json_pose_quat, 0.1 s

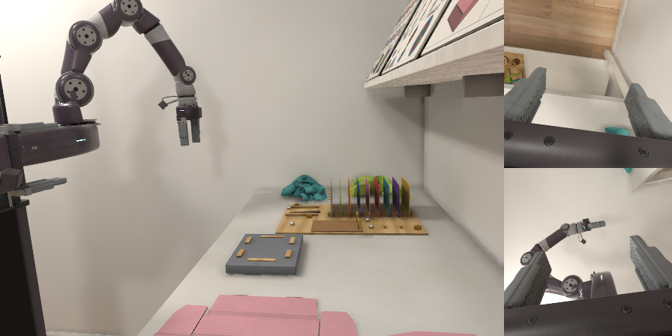R 321 -243 284, 26 97 1, 0 1 -100, 94. L 319 433 238, 0 0 -100, 0 100 0, 94. Base. Camera 871 -881 356, -24 96 -16, 97 24 -6
{"right": {"position": [0.321, -0.243, 0.284], "rotation": [0.706, -0.696, 0.093, -0.093], "gripper": 0.094}, "left": {"position": [0.319, 0.433, 0.238], "rotation": [0.001, 0.000, 1.000, -0.001], "gripper": 0.094}, "base": [0.000, 0.000, 0.000]}

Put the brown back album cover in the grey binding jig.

{"right": {"position": [0.323, -0.244, 0.284], "rotation": [0.706, -0.696, 0.093, -0.092]}, "left": {"position": [0.321, 0.432, 0.238], "rotation": [-0.001, 0.000, 1.000, 0.000]}, "base": [0.035, -0.005, 0.044]}
